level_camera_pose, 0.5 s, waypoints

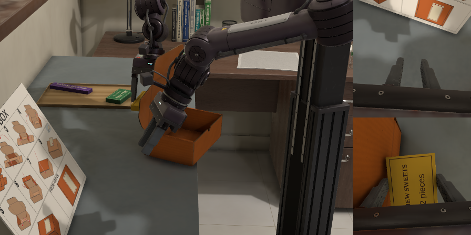R -69 617 1594, -8 94 -34, -98 0 22, 84. L -59 579 1196, -50 86 -12, -23 0 97, 30. Base. Camera 739, 1 39 92, 100 -2 0
R483654649492594466402500522084 L485645549450586488477500597030 B500500500

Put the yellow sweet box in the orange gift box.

R488655646492594466402500522082
